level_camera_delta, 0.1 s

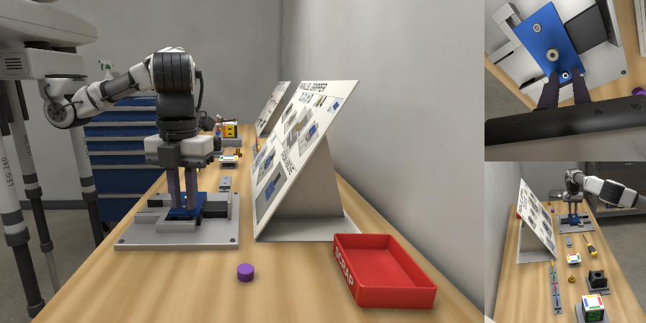R -110 209 464, 1 100 -1, 96 -1 -27, 20. Base. Camera 1065, 0 28 96, 100 1 0

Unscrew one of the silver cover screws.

R500499500500506500502 B500500500
